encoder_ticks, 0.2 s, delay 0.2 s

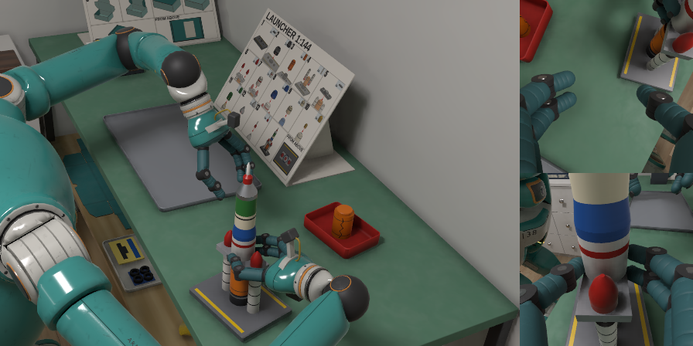R joints 45 69 0 98 144 -89 16, 423 -225 910, -26 93 -25, 96 27 1, 36, tips 0 -28 145, 12 26 147, -12 25 146. L joints 118 49 -57 116 -95 76 -57, 466 -70 950, 25 -49 -84, -89 -46 0, 59, tips 0 39 146, 12 -38 146, -12 -38 146. Torso joints 331. Base. Camera -54 -1101 1742, 41 73 -55, 89 -45 6
2565,2832,2049,3166,3684,1030,2234,36,0,-28,145,12,26,147,-12,25,146,3395,2607,1397,3367,962,2914,1397,59,0,39,146,12,-38,146,-12,-38,146,331,0,0,2048

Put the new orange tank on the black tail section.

2559,2826,2045,3161,3677,1027,2224,21,0,-15,142,12,15,144,-12,15,143,3395,2607,1397,3368,962,2914,1397,60,0,39,146,12,-38,146,-12,-38,147,331,0,0,2048
